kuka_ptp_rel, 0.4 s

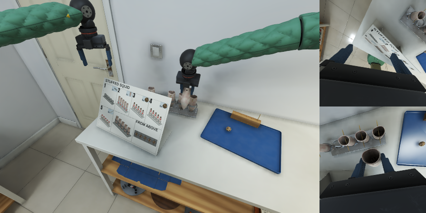R joints 116 35 -124 108 87 -66 -90, 805 -148 213, 27 -10 -96, -33 -94 0, 44. L joints 105 51 -93 97 -80 97 -133, 806 300 374, 0 0 -100, 0 -100 0, 110. Torso joints 730. Base. Camera 151 2 640, 77 0 -63, 0 -100 0

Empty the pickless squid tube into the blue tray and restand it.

R: PTP_REL {A1 -2.15, A2 8.35, A3 -0.73, A4 2.50, A5 10.79, A6 -1.77, A7 -9.69}
R: GRIP(34.3)
L: PTP_REL {A1 -0.05, A2 0.05, A3 -0.02, A4 -0.03, A5 -0.02, A6 -0.05, A7 -0.08}
